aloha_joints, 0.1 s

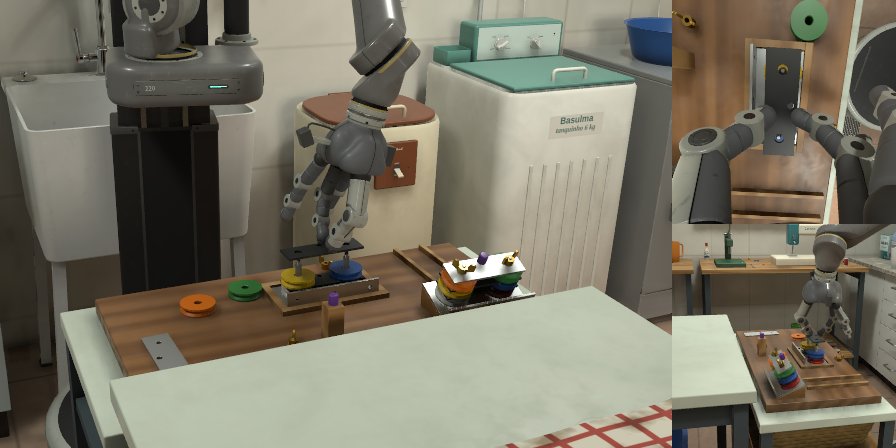R joints -66 59 -54 94 18 62 156, 593 212 918, 7 -29 -95, -98 -21 -1, 14, tips 0 -20 176, 30 95 176, 0 17 178, -30 95 176. Torso joints 808. Camera 1827 -81 1439, -90 22 -37, 23 97 3
[-1.153, 1.025, -0.939, 1.638, 0.311, 1.081, 2.726, 0.09, 0.000, -0.020, 0.176, 0.030, 0.095, 0.176, 0.000, 0.017, 0.178, -0.030, 0.095, 0.176, 0.808]

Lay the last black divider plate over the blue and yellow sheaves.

[-1.143, 1.054, -0.919, 1.635, 0.342, 1.050, 2.733, 0.00, 0.000, -0.015, 0.174, 0.030, 0.096, 0.176, 0.000, 0.009, 0.175, -0.030, 0.095, 0.176, 0.808]
